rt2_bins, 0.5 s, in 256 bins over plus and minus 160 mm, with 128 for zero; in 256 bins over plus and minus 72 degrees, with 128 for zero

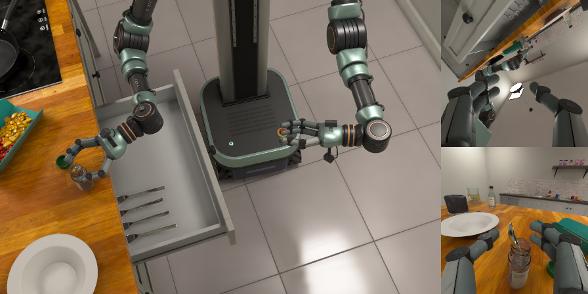R 527 -601 1039, 41 -91 -9, -90 -42 12, 50, tips 0 -34 145, 12 33 147, -12 33 146. L 572 -35 1058, -30 -95 -7, 77 -29 57, 50, tips 0 34 146, 12 -33 147, -12 -33 147. Camera 1188 -280 2265, -46 5 -89, 21 98 -6

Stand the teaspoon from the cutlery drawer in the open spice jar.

0 115 156 138 128 128 128 129 128 124 128 128 133 128 128 132 128 128 128 128 128 128 128 153 128 128 128 128 128 128 128 128 128
